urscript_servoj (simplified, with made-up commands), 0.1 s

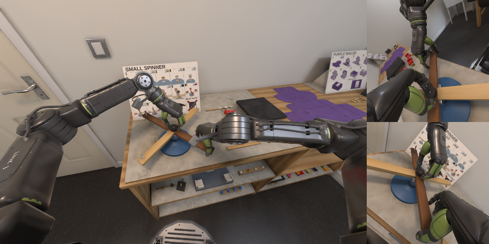R joints 86 40 -87 130 53 -78 71, 411 -58 100, 0 1 -100, 92 38 1, 51, tips 15 2 125, 15 91 126, 6 44 74, -10 40 66, -21 39 60. L joints 83 34 -76 85 111 -74 -50, 488 69 122, 0 -1 -100, 14 99 -1, 23, tips 17 -28 123, 23 -68 125, 5 -63 124, -10 -43 56, -22 -42 51. Torso joints 384. Base. Head 3 44. Camera 107 5 517, 72 4 -69, 5 -100 0
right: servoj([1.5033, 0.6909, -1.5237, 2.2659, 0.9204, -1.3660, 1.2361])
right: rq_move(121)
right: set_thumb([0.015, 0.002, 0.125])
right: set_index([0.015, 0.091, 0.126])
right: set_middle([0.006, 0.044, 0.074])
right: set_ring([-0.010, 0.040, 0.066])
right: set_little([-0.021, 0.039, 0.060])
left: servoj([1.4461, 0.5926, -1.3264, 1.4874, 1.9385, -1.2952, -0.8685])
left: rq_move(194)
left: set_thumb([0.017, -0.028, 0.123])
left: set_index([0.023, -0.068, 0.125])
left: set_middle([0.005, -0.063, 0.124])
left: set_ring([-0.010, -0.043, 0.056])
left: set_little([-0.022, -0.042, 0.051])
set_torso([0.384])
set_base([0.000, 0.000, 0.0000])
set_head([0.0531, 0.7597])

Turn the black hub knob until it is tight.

right: servoj([1.5037, 0.6919, -1.5233, 2.2650, 0.9223, -1.3643, 1.2326])
right: rq_move(125)
right: set_thumb([0.013, 0.004, 0.125])
right: set_index([0.015, 0.092, 0.125])
right: set_middle([0.006, 0.044, 0.075])
left: servoj([1.4428, 0.6089, -1.3264, 1.5151, 1.9160, -1.2631, -0.8077])
left: rq_move(233)
left: set_thumb([0.010, -0.047, 0.117])
left: set_index([0.023, -0.057, 0.122])
left: set_middle([0.006, -0.057, 0.122])
left: set_ring([-0.011, -0.042, 0.057])
set_base([0.000, 0.000, 0.0002])
